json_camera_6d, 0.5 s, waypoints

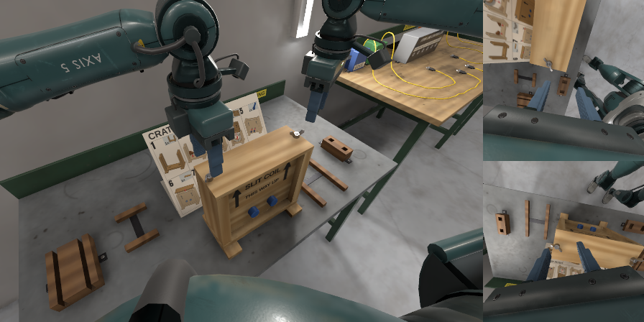R 166 -115 496, 1 70 72, -52 61 -59, 50. L -60 -4 392, 0 70 72, 57 59 -57, 50. Base. Head -15 46. Camera 672, 0 -70 -72
{"right": {"position": [0.166, -0.115, 0.496], "rotation": [0.851, 0.374, -0.368, -0.525, 0.614, -0.590], "gripper": 0.050}, "left": {"position": [-0.060, -0.004, 0.392], "rotation": [0.818, -0.412, 0.401, 0.575, 0.587, -0.570], "gripper": 0.050}, "base": [0.000, 0.000, 0.000], "head": [-0.268, 0.798]}

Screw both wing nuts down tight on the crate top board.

{"right": {"position": [0.172, -0.110, 0.474], "rotation": [0.851, 0.371, -0.372, -0.525, 0.611, -0.593], "gripper": 0.050}, "left": {"position": [-0.056, 0.001, 0.370], "rotation": [0.818, -0.410, 0.403, 0.575, 0.584, -0.573], "gripper": 0.050}, "base": [0.000, 0.000, 0.000], "head": [-0.267, 0.798]}
